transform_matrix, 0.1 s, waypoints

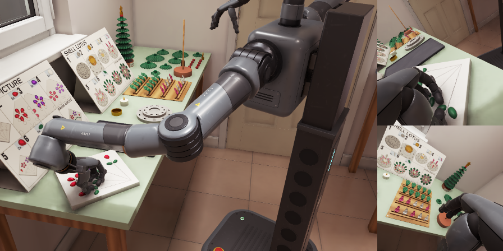R 419 -298 1096, 0 1 -100, 100 0 0, 96, tips 17 -13 122, 29 106 123, 6 107 125, -18 107 121. L 396 524 777, -13 -5 -99, -25 97 -2, 0, tips 17 -35 107, 25 -58 109, 6 -44 70, -13 -41 63. Camera -252 1021 1455, 46 -73 -50, -83 -55 3
right matrix: 0.002 1.000 -0.003 0.419 1.000 -0.002 0.007 -0.298 0.007 -0.003 -1.000 1.096; gripper: 0.096; thumb: 0.017 -0.013 0.122; index: 0.029 0.106 0.123; middle: 0.006 0.107 0.125; ring: -0.018 0.107 0.121
left matrix: -0.960 -0.248 -0.129 0.396 -0.242 0.969 -0.054 0.524 0.138 -0.021 -0.990 0.777; gripper: 0.000; thumb: 0.017 -0.035 0.107; index: 0.025 -0.058 0.109; middle: 0.006 -0.044 0.070; ring: -0.013 -0.041 0.063

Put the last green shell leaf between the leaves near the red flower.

right matrix: -0.001 1.000 0.000 0.419 1.000 0.001 0.000 -0.298 0.000 0.000 -1.000 1.095
left matrix: -0.959 -0.252 -0.128 0.395 -0.248 0.967 -0.054 0.524 0.137 -0.020 -0.990 0.778; gripper: 0.004; thumb: 0.017 -0.032 0.107; index: 0.025 -0.061 0.109; middle: 0.006 -0.044 0.073; ring: -0.013 -0.040 0.066
